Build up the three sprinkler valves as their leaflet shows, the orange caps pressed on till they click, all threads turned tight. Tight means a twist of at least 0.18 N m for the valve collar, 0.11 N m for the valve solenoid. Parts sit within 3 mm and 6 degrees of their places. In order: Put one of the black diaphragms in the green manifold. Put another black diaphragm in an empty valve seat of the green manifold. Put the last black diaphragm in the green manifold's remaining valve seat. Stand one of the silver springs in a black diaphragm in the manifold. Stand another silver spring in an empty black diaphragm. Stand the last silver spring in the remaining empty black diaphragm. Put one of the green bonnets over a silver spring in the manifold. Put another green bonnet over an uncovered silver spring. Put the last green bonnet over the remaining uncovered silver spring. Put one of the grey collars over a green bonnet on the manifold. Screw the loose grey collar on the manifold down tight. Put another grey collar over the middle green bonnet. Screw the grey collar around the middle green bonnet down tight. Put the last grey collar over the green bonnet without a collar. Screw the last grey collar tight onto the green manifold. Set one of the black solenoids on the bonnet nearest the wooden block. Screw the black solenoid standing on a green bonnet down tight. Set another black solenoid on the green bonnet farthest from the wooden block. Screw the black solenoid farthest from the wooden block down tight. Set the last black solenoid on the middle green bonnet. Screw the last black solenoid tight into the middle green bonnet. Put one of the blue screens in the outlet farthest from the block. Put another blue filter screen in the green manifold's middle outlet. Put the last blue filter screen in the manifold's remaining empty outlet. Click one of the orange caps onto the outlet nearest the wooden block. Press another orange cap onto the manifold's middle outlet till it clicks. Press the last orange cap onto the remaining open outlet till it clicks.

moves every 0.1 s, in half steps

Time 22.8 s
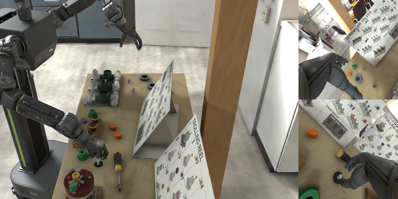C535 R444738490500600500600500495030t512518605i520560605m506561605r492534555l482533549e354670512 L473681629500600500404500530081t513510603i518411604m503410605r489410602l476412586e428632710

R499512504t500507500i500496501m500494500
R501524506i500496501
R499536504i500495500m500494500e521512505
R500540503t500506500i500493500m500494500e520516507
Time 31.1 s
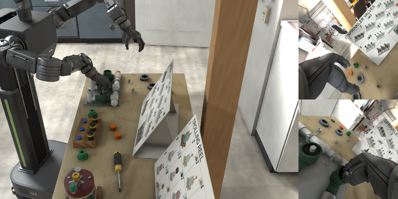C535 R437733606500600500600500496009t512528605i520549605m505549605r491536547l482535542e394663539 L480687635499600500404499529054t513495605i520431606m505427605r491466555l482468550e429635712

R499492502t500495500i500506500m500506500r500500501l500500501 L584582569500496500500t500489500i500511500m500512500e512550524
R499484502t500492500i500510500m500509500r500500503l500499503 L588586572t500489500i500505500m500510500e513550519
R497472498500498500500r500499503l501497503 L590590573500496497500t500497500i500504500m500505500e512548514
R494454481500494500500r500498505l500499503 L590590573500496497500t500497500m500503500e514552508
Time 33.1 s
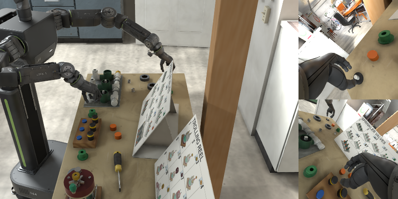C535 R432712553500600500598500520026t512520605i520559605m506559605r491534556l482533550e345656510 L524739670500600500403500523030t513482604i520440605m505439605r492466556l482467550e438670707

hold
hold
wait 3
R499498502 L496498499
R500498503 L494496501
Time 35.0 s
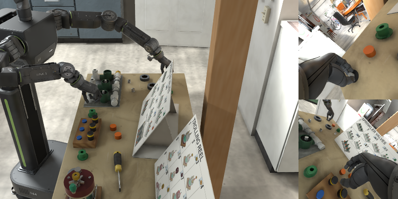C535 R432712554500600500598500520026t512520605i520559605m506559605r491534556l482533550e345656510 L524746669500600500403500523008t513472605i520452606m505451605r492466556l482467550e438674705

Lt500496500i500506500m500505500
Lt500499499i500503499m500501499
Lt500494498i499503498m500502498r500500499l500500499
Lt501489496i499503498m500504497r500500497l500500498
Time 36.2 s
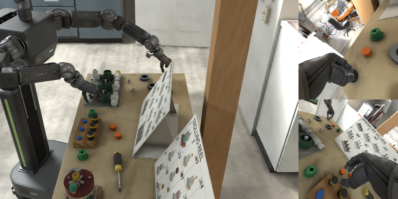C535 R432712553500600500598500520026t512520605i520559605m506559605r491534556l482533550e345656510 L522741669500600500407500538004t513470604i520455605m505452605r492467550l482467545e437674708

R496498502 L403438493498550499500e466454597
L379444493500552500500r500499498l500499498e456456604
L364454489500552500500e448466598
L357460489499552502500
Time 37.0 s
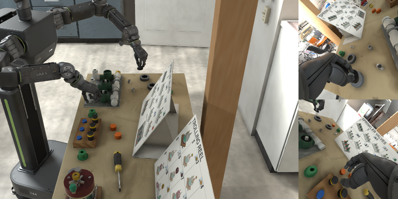C535 R432712554500600500598500520026t512520605i520559605m506559605r491534556l482533550e345656510 L482728666501600501442500581004t513470604i520455605m505452605r492465547l482465543e421665737

L352478488499550504500
L352482488499552502500r499499500e450500545
L352486488499552502500e452498539
L352492488499552502500
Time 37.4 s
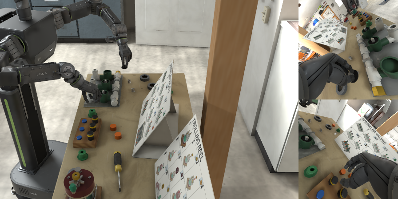C535 R432712554500600500598500520026t512520605i520559605m506559605r491534556l482533550e345655510 L459725664502600500466500594004t513470604i520455605m505453605r491464547l482465543e413665745

L358500488500552503500
L367510489500552503500
L398518490500552503500
L432524495500548503500
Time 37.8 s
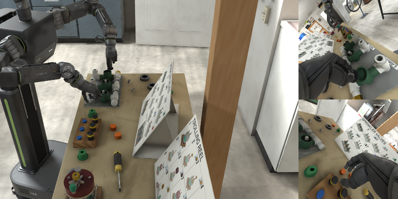C535 R432712554500600500598500520026t512520605i520559605m506559605r491534556l482533550e345656510 L440727662501600500494500600004t513470604i520455605m505452605r491464547l482465543e407666750

L462518497500536503500
hold
hold
hold
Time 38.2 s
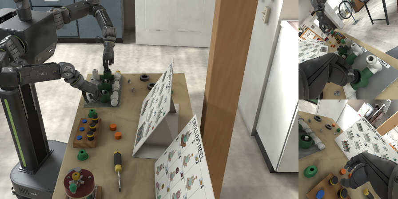C535 R432712554500600500598500520026t512520605i520559605m506559605r491534556l482533550e345656510 L437729662500600500506500600004t513470604i520455605m505453605r491464547l482465543e408667749

L497500500
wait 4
L499500502
hold
hold
hold
L497500500
L497502500
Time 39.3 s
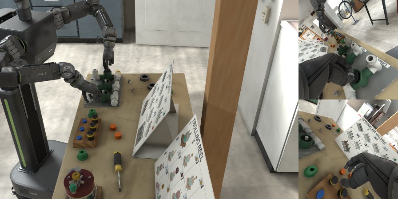C535 R432712554500600500598500520026t512520605i520559605m506559605r491534556l482533550e345656510 L437729662500600500506500600004t513470604i520455605m505452605r491464547l482465543e408667749

L497506500
L497510500
L497512500
L497514500
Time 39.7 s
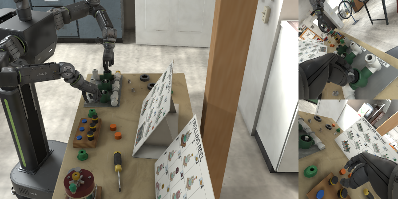C535 R432712554500600500598500520026t512520605i520559605m506559605r491534556l482533550e345656510 L437731662500600500506500600004t513470604i520455605m505452605r491464547l482465543e408667749

L499514502
L499514502
L499512502
L497508500
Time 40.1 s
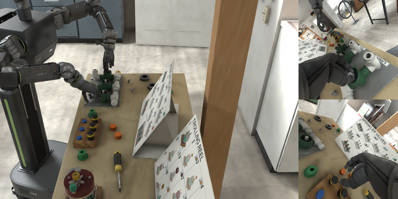C535 R432712554500600500598500520026t512520605i520559605m506559605r491534556l482533550e345656510 L437733662500600500506500600004t513470604i520455605m505453605r491464547l482465543e409668748

hold
hold
L498500499500498500500t500491497m500505498
L498500499500496500500t500496499i499502499m500502499
Lt500501500i500499500m500499500
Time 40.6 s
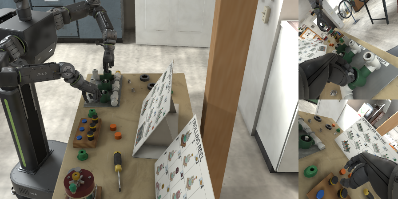C535 R432712554500600500598500520026t512520605i520559605m506559605r491534556l482533550e345656510 L437733662500600500505500600004t513470604i520455605m505453605r491464547l482465543e409668748

Lt500501500
L499496502500498500500t500501500i500498500m500498500
L499492502t500502500i500497500m500497500
L499482502500496500500t500504500i500494500m500495500
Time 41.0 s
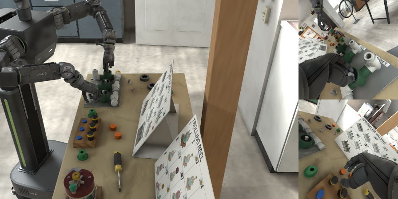C535 R432712554500600500598500520026t512520605i520559605m506559605r491534556l482533550e345656510 L437733662500600500504500600009t513472604i520452605m505450605r491464547l482465543e409668749

L501468498500490500500t500510500i500487500m500490500r500502502l500500502
L517448487500480500500t500511500i500486500m500488500r500502505l500502504
L536434474500472500500r500501504l501503504
L566440457500464500500l501501504e543472465
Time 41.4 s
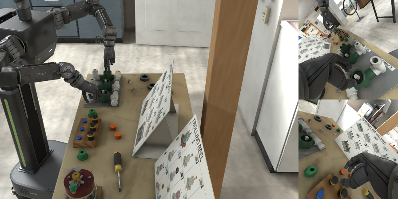C535 R432712554500600500598500520026t512520605i520559605m506559605r491534556l482533550e345656510 L439726660500600500495500600032t513483604i520438605m505438605r491466551l482467547e409666749

L590456442498460499500r500500502l501500503e563470445
L607476432500456500500
L613490427498456499500r500500502
L614500425498456499500r500500502
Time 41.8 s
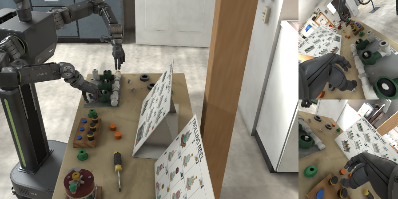C535 R432712554500600500598500520026t512520605i520559605m506559605r491534556l482533550e345656510 L455721651499600500473499596035t513485604i520437605m505437605r491466553l482467549e419662739

L614508425500456497500
L614516425500454497500r500500502
L614522425500454497500e563502397
L614526425500454497500e556506393
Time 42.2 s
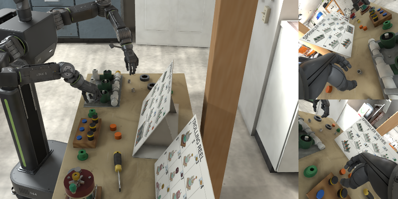C535 R432712554500600500598500520026t512520605i520559605m506559605r491534556l482533550e345656510 L473723639499600500450499587036t513485604i520437605m505437605r491466555l482467550e430661724

L613532427500456497500e552510382
Re506502502 L612538428500456497500
L611542430500456497500
L605548435499456494500
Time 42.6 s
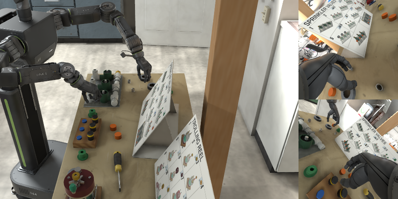C535 R432712554500600500598500520026t512520605i520559605m506559605r491534556l482533550e345656510 L492729627498600500431498572036t513485604i520437605m505437605r491466556l482467550e438663705

L591556443499458494500
L566552457501468496500
L542544474500476497500
L521528488
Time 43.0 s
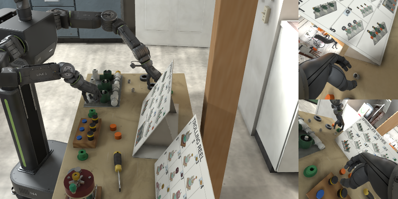C535 R432712553500600500598500520026t512520605i520559605m506559605r491534556l482533550e345656510 L504737619499600500418499557036t513485604i520437605m505437605r491466556l482467550e441670689

hold
hold
L499502502
hold
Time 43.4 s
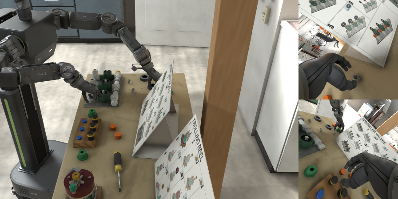C535 R432712554500600500598500520026t512520605i520559605m506559605r491534556l482533550e345656510 L505739618499600500416500555036t513485604i520437605m505437605r491466556l482467550e441671687

hold
L496508502t500497500i500502500m500502500
L496516502t500495500i500504500m500504500
L498524503i500504500m500504500
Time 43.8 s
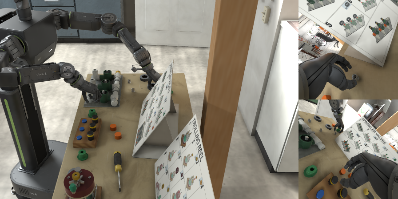C535 R432712553500600500598500520026t512520605i520559605m506559605r491534556l482533550e345656510 L505741618500600500416500555030t513481604i520439605m505439605r491466556l482467550e441672687

L498526503t500496500i500504500m500504500
L498528503t500496500i500504500m500504500
L496528502i500504500m500504500
L497520500t500496500i500504500m500504500
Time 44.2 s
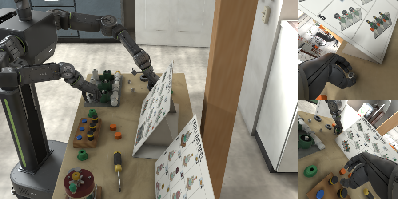C535 R432712553500600500598500520026t512520605i520559605m506559605r491534556l482533550e345656510 L505745618500600500416500555021t513477604i520444605m505444605r491466556l482467550e440675686

Lt500496500i500504500m500504500
Li500504500m500504500
Lt499496500i500504500m500504500
Lt499496500i500504500m500504500
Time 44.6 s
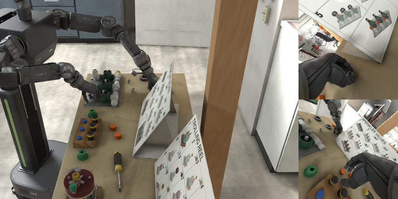C535 R432712553500600500598500520026t512520605i520559605m506559605r491534556l482533550e345656510 L505746618500600500416500555013t513474605i520449605m505448605r491466556l482467550e440676685

Lt500501500i500504500m500499500
Lt500501500
L498500503t500494498i499501499m500503499r500500499
Lt501488497i499502499m500505499r500500497l500500498
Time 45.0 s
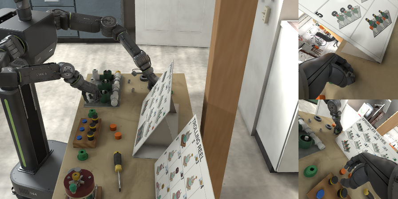C535 R432712553500600500598500520026t512520605i520559605m506559605r491534556l482533550e345656510 L505746618500600500416500555011t513473604i520451605m505448605r491466555l482467550e440676685

Lt501491498m500504499
Li499503499m500505498
Lt500493498i499504499r500500498l501500498
Lr500500498
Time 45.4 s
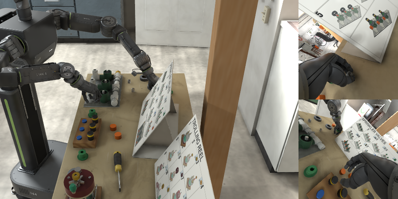C535 R432712553500600500598500520026t512520605i520559605m506559605r491534556l482533550e345656510 L505746618500600500416500555010t513472604i519451605m505448605r491466552l482467547e440676685

Lr500500498l501500498
hold
L498498503i500503499r500500498l500500498
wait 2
L496484502t499492498i499502499r500499498l500499499
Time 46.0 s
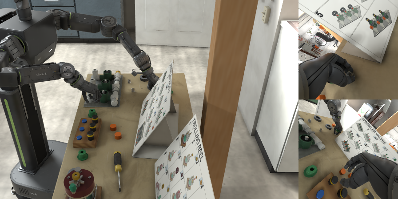C535 R432712553500600500598500520026t512520605i520559605m506559605r491534556l482533550e345656510 L505746619500600500416500555010t513472604i520452605m505448605r492467550l482467544e440676685

L492470504
L465456514
Re504502501 L432450525e500448567
L400448528r500499499l500499499e496444584
